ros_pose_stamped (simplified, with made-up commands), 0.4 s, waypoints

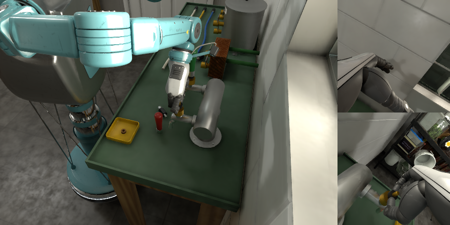R 454 -264 201, 0 0 -100, -31 -95 0, 7, tips 17 31 107, 18 61 108, 6 45 63. L 486 -4 551, 36 -86 -35, -92 -38 -1, 96, tips 15 12 123, 21 -106 124, 4 -106 125. Base. Camera 453 -746 704, -4 68 -74, 100 4 -2
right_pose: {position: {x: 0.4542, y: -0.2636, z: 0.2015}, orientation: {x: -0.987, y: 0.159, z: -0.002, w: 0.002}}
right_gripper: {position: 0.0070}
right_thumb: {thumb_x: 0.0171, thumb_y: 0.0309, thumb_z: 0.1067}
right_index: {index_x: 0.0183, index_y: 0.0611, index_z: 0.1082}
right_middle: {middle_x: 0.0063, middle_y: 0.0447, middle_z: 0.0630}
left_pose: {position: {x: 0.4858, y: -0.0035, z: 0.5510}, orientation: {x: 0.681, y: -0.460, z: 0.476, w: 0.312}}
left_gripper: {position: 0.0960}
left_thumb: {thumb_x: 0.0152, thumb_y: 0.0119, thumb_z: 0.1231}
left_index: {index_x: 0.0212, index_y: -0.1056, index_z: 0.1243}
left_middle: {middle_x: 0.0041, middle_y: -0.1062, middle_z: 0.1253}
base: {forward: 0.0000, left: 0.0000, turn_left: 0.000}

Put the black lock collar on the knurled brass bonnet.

right_pose: {position: {x: 0.4548, y: -0.2649, z: 0.2005}, orientation: {x: -1.000, y: 0.014, z: -0.002, w: 0.002}}
right_gripper: {position: 0.0115}
right_thumb: {thumb_x: 0.0169, thumb_y: 0.0271, thumb_z: 0.1068}
right_index: {index_x: 0.0179, index_y: 0.0636, index_z: 0.1080}
right_middle: {middle_x: 0.0062, middle_y: 0.0442, middle_z: 0.0636}
left_pose: {position: {x: 0.4861, y: -0.0034, z: 0.5509}, orientation: {x: 0.681, y: -0.460, z: 0.476, w: 0.312}}
